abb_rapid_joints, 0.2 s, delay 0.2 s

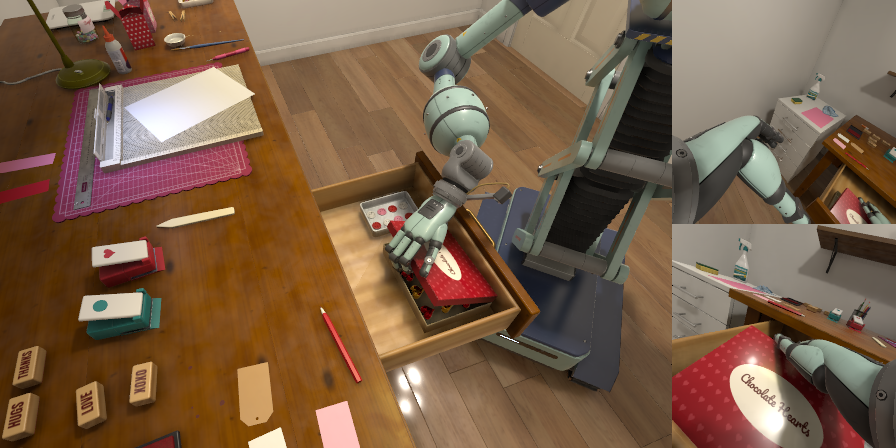R joints 4 44 -24 109 -2 -57 78, 538 -340 45, 33 11 -94, 82 -52 23, 0, tips 64 96 80, 23 80 105, 5 84 111, -13 78 106. L joints 44 36 -26 139 48 -93 99, 473 90 389, 16 -74 -65, -95 -29 10, 96, tips 15 12 123, 21 -106 124, 4 -106 125, -13 -107 122. Torso joints 315. Camera 962 -291 687, -55 -30 -78, -45 89 -3
T_ROB_R: MoveAbsJ [3.7,43.7,-23.6,108.6,-2.2,-57.2,78.3], vmax, fine, tool0;
T_ROB_R: g_MoveTo 0.0;
T_ROB_R: Set_thumb [64.5,96.2,79.7];
T_ROB_R: Set_index [22.9,80.4,104.7];
T_ROB_R: Set_middle [4.7,84.1,111.2];
T_ROB_R: Set_ring [-12.9,78.1,105.8];
T_ROB_L: MoveAbsJ [44.3,36.4,-25.6,139.5,47.7,-93.1,98.9], vmax, fine, tool0;
T_ROB_L: g_MoveTo 96.0;
T_ROB_L: Set_thumb [15.0,12.0,123.1];
T_ROB_L: Set_index [21.1,-105.6,124.2];
T_ROB_L: Set_middle [4.0,-106.2,125.3];
T_ROB_L: Set_ring [-12.6,-106.9,121.5];
Set_torso [315.0];

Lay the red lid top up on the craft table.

T_ROB_R: MoveAbsJ [5.0,40.2,-23.8,108.5,-5.9,-63.6,79.7], vmax, fine, tool0;
T_ROB_R: Set_thumb [64.9,95.8,80.3];
T_ROB_R: Set_index [23.0,79.5,104.4];
T_ROB_R: Set_middle [4.7,64.7,99.1];
T_ROB_R: Set_ring [-11.9,59.9,93.6];
